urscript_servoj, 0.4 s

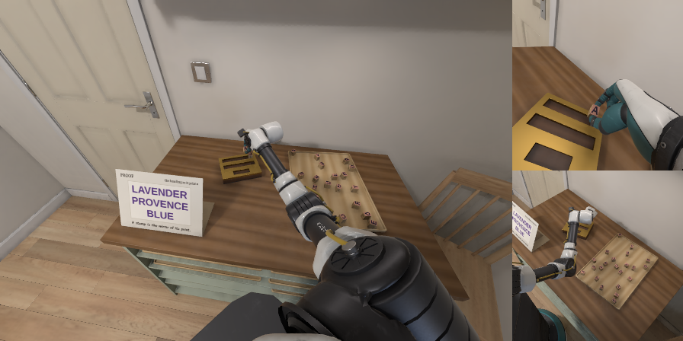R joints 34 31 74 26 -58 20, 628 -479 940, 28 15 -95, 89 -42 20, 9, tips 15 31 124, 15 64 125, 6 45 63, -10 42 56, -22 41 51. Torso joints 364. Base. Head -40 42. Camera 69 -59 1470, 55 -47 -69, -64 -77 2
servoj([0.5915, 0.5488, 1.2889, 0.4600, -1.0104, 0.3557])
rq_move(231)
set_thumb([0.015, 0.031, 0.124])
set_index([0.015, 0.064, 0.125])
set_middle([0.006, 0.045, 0.063])
set_ring([-0.010, 0.042, 0.056])
set_little([-0.022, 0.041, 0.051])
set_torso([0.364])
set_base([0.000, 0.000, 0.0000])
set_head([-0.6981, 0.7404])

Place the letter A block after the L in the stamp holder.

servoj([0.5706, 0.5386, 1.2290, 0.4725, -0.9240, 0.3292])
rq_move(255)
set_thumb([0.016, 0.046, 0.119])
set_index([0.017, 0.050, 0.120])
set_ring([-0.010, 0.041, 0.057])
set_little([-0.021, 0.041, 0.051])
set_base([0.000, 0.000, -0.0001])
set_head([-0.6953, 0.7387])
